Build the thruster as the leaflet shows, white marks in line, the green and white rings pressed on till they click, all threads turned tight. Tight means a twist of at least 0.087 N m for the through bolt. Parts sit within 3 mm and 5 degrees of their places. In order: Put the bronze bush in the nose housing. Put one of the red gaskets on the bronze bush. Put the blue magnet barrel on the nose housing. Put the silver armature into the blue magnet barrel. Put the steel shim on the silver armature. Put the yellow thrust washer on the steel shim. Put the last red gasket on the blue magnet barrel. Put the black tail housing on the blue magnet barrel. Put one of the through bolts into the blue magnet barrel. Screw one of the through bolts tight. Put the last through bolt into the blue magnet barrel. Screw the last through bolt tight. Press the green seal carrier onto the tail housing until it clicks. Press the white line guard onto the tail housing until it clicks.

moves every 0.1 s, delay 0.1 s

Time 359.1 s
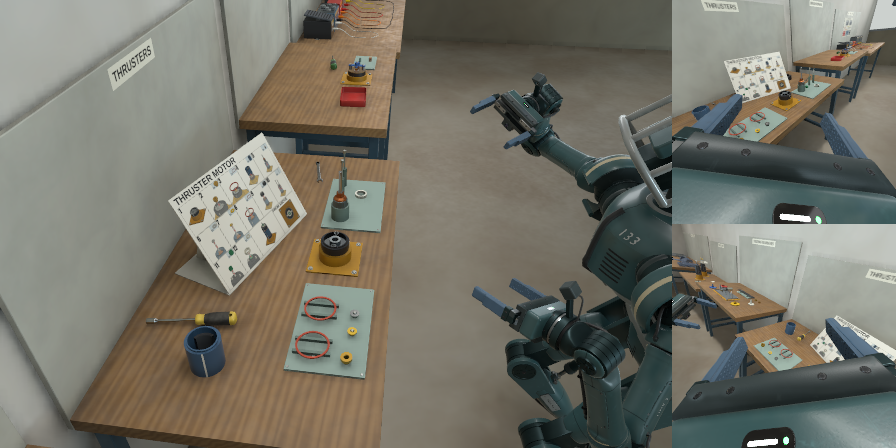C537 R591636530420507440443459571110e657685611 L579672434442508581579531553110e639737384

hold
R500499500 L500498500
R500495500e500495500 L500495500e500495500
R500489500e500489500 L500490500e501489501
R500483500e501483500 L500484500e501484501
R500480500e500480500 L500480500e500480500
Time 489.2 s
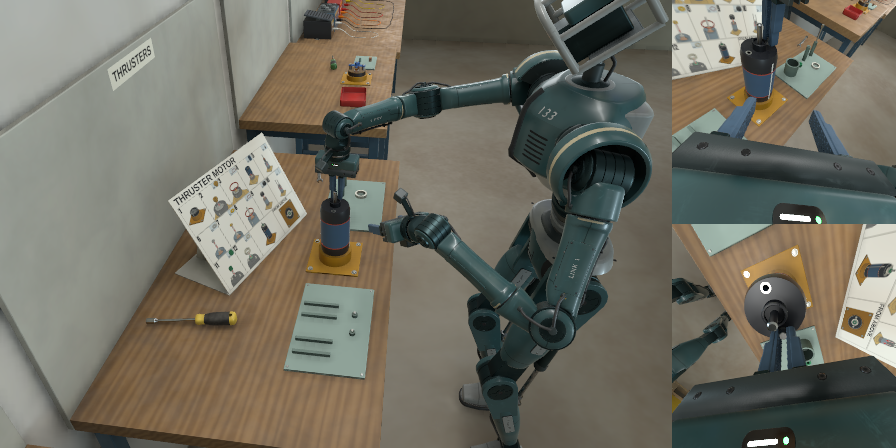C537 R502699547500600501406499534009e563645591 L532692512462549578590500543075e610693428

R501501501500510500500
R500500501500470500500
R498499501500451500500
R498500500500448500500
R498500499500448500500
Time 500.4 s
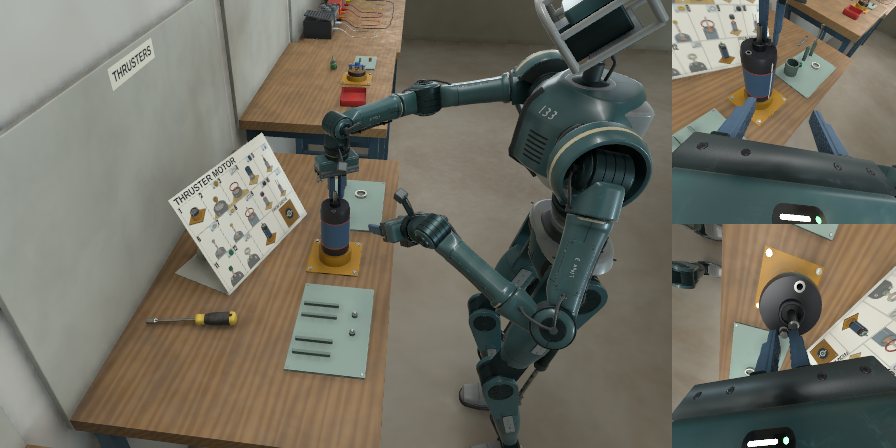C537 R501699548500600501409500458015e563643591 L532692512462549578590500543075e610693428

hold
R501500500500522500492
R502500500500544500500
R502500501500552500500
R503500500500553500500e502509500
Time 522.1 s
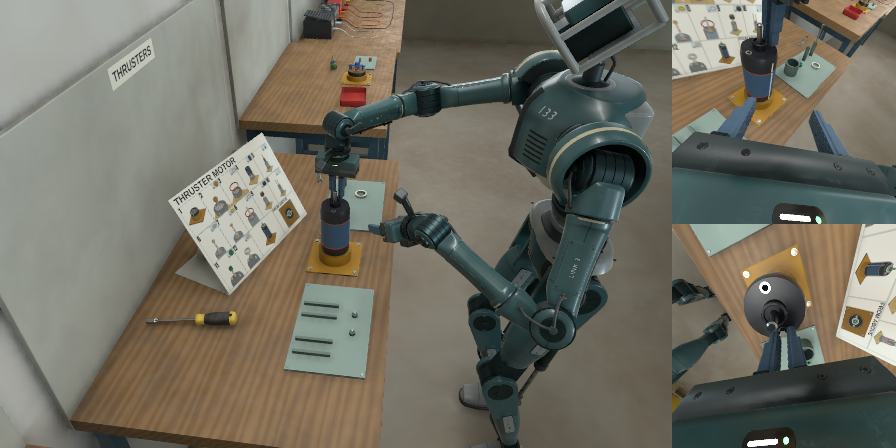C537 R502699548500600501406499535010e563644591 L532692512462549578590500543075e610693428

R501500500500509500500
R500500500500470500500
R498500501500450500500e499499499
R497500501500446500500
R498500499500446499500
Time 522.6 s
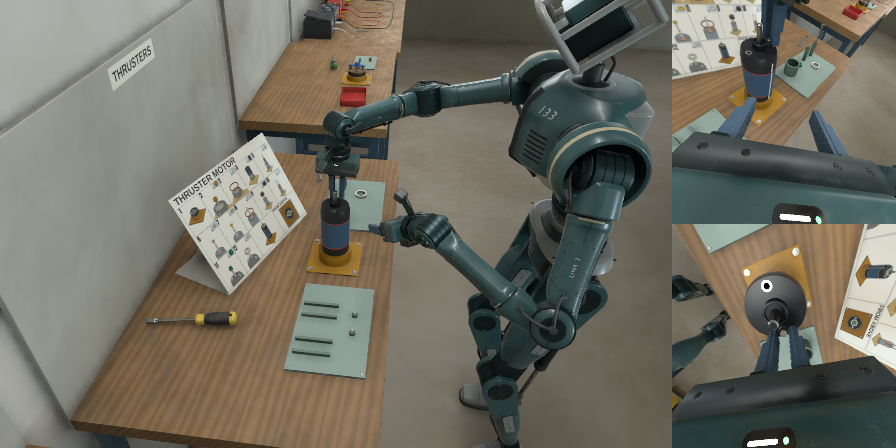C537 R502699548500600501401499512015e563644591 L532692512462549578590500543075e610693428

R498499499500454500492
R500500500500491500500
R501500501500531500500
R502501501500550500500
R503501501500552500500
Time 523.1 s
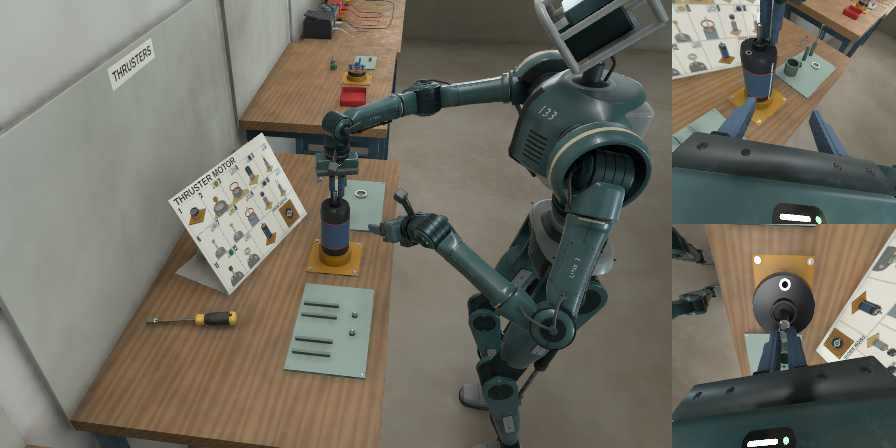C537 R501699547500600501400500496010e563643591 L532692512462549578590500543075e610693428

R503501500500554500496
R502501500500546500510
R501501501500509500505
R500500501500470500500
R498499500500451500500e499499498
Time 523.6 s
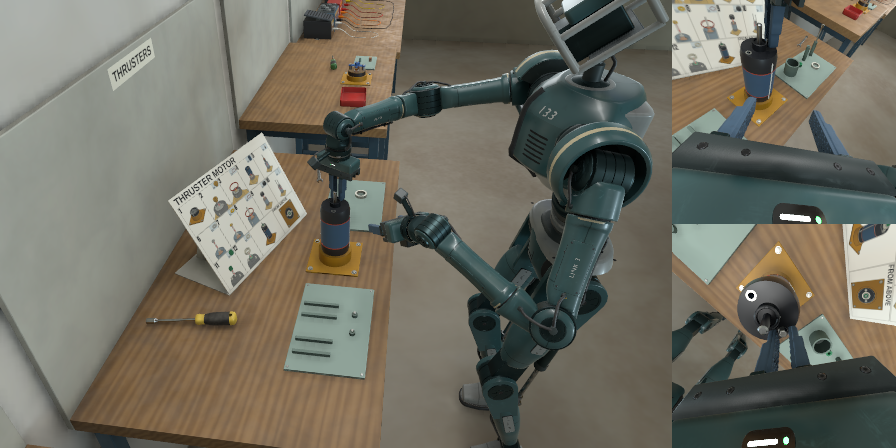C537 R502699548500600501413499549015e563644591 L532692512462549578590500543075e610693428

R498499500500447499500
R498500499500446499500
R498500500500453500492
R500500500500490500500
R502500501500530500500
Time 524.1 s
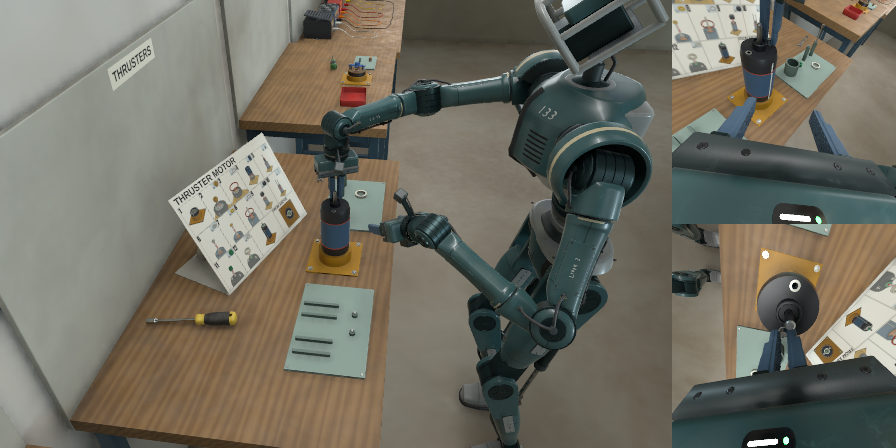C537 R501699547500600501406500466010e563643590 L532692512462549578590500543075e610693428

R502500501500550500500
R503500501500554500497
R503501500500554500500
R502501500500546500506
R501500501500510500500
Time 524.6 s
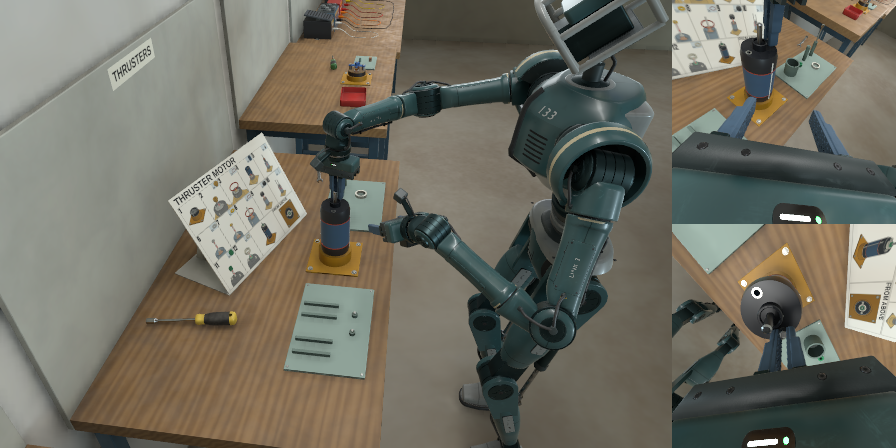C537 R502699547500600501414499551009e563644591 L532692512462549578590500543075e610693428

R500500501500470500500
R498500500500450500500
R498500500501447500500
R498499499501447500500
R498499499500454500493e499500497
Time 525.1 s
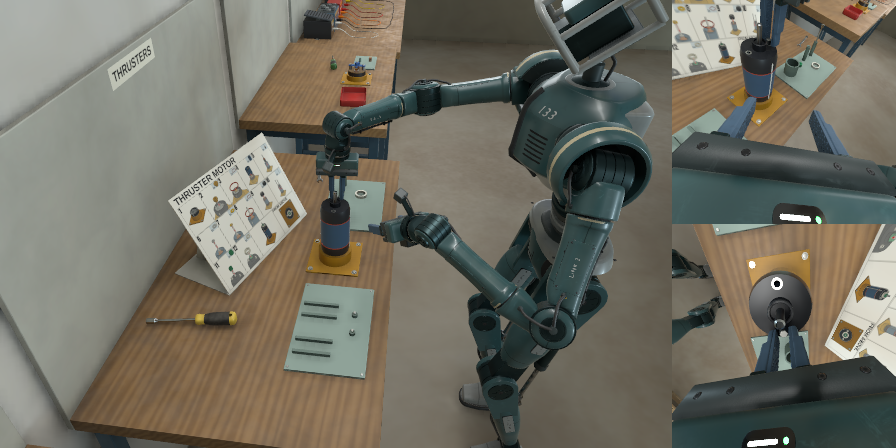C537 R502699548500600501400500493015e563643591 L532692512462549578590500543075e610693428

R500500500500490500500
R502501501500530500500
R502501501500549499497
R503501501500554499500
R503501500500554500500
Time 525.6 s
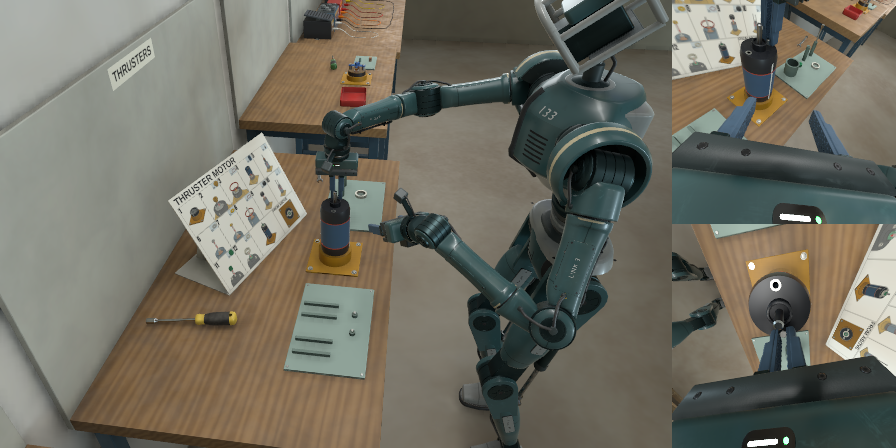C537 R502698547500600501401500515009e563643591 L532692512462549578590500543075e610693428

R502501500500546500506
R501501501500510500500
R500501501500470500500
R498500500500451500500
R498499500500447500500
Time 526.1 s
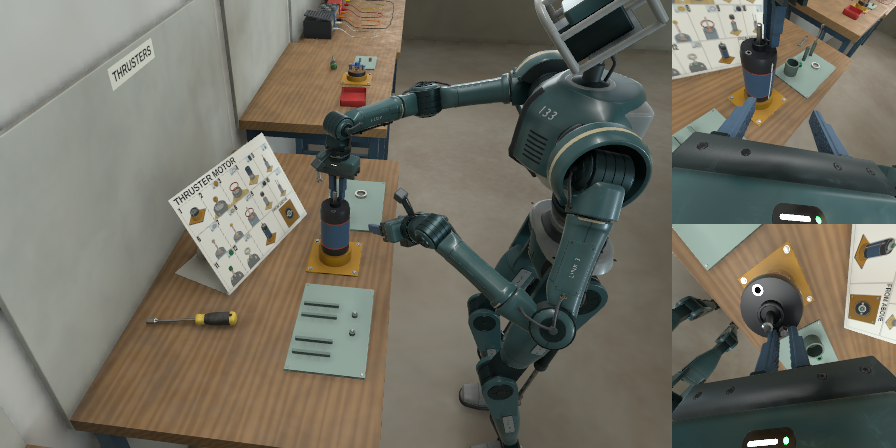C537 R502699548500600501405500532015e563644591 L532692512462549578590500543075e610693428

R498499499500446500500
R498499500500451500500
R499500500500468500500
R499500500500488500500
hold
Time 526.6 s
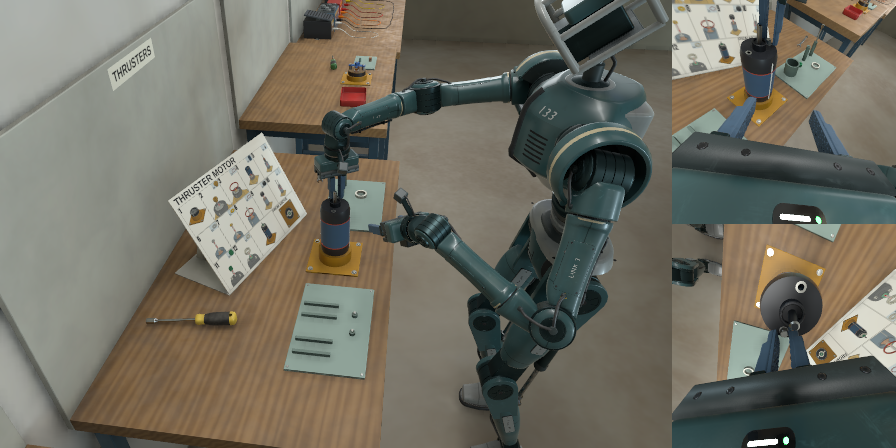C537 R501699548500600501410500457015e563642591 L532692512462549578590500543075e610693428

hold
R501500500500522500493
R502500500500544500500e501506500
R503501501500553500500
R503501500500553500497
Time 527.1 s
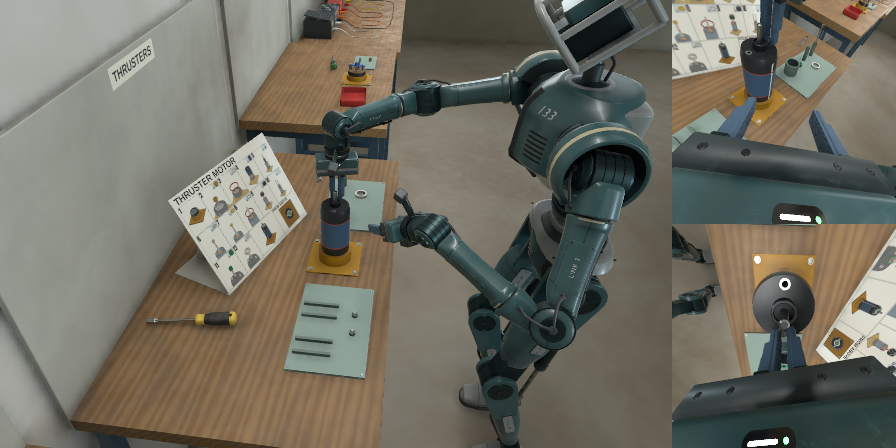C537 R501699548500600501400500497009e563643591 L532692512462549578590500543075e610693428

R503501500500552500500
R502501500500546500506
R501501500500510500500
R500501501500471499500
R499500501500450499500
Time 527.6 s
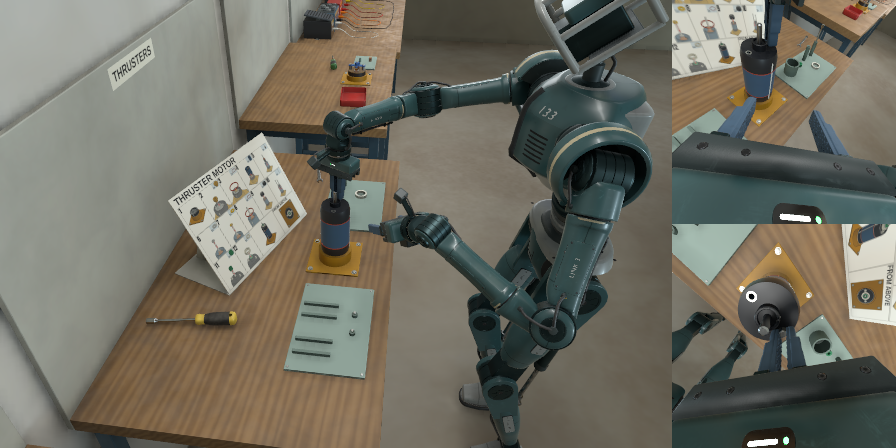C537 R502699547499600501413499549009e563644591 L532692512462549578590500543075e610693428

R499500501500446500500
R499500500500446500500
R498500500500454500492
R499500499500490500500
R502500500500530500500
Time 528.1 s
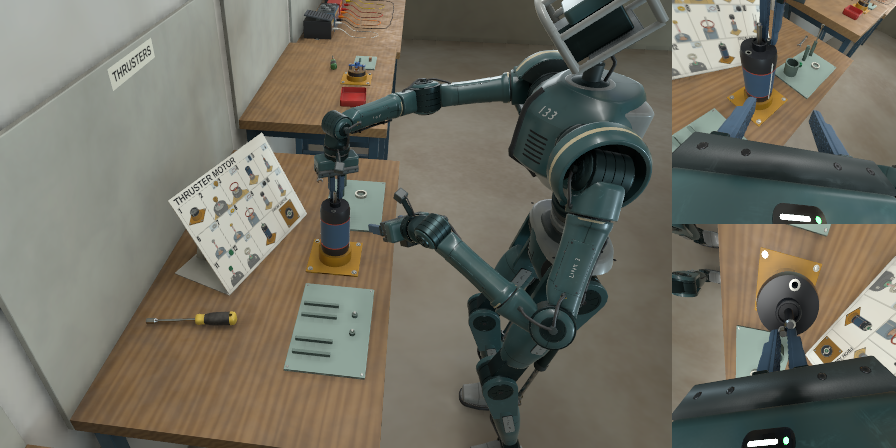C537 R501699548500600501406500466010e563642591 L532692512462549578590500543075e610693428

R503500500500549500500e501507500
R503500500500554500496
R503501499500553500500
R502501499500546500510
R501501500500509500505
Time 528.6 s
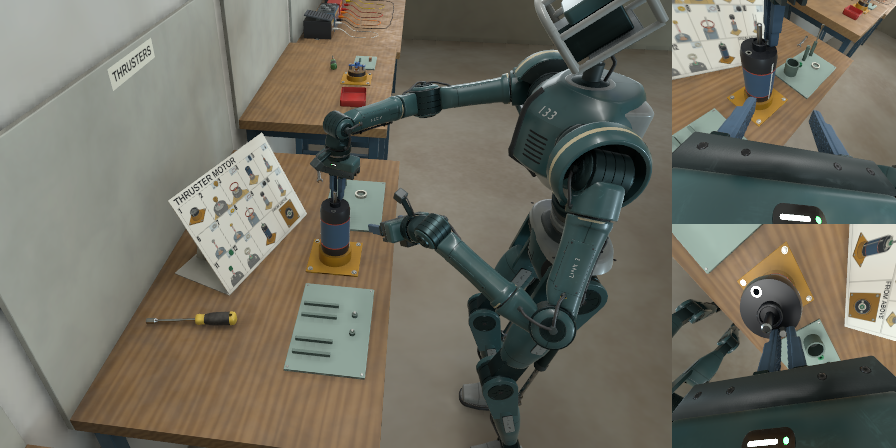C537 R502699548500600501414499551010e563644591 L532692512462549578590500543075e610693428

R499500501500470500500
R498499501500451500500
R498499500500448500500
R498499500500447500500
R498500500500450500500
